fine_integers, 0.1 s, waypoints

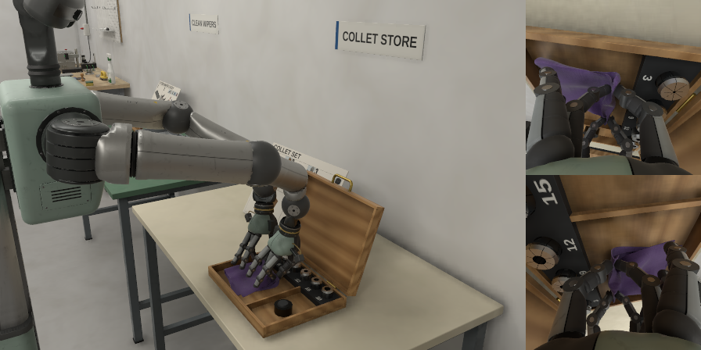R 581 -95 43, -15 18 -97, -99 -1 15, 0, tips 0 -9 145, 23 78 145, 0 9 147, -23 78 145. L 587 1 41, -13 -17 -98, 99 1 -14, 1, tips 0 8 145, 23 -86 142, 0 -10 147, -23 -83 143. Base. Camera -37 -1144 788, 45 83 -34, 88 -48 -1
58117,-9500,4286,-21937,21902,3596,26,0,-933,14500,2303,7779,14538,0,863,14678,-2303,7779,14487,58706,64,4148,21620,22188,-3425,91,0,843,14522,2303,-8645,14162,0,-1018,14651,-2303,-8257,14323,0,0,0

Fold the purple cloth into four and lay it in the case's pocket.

58836,-9439,4086,-21917,21905,3532,0,0,-733,14250,2303,8929,13888,0,313,14278,-2303,8779,13937,59425,125,3748,21598,22177,-3377,0,0,1043,14372,2303,-9322,13645,0,-919,14502,-2303,-9107,13773,-27,-57,-3
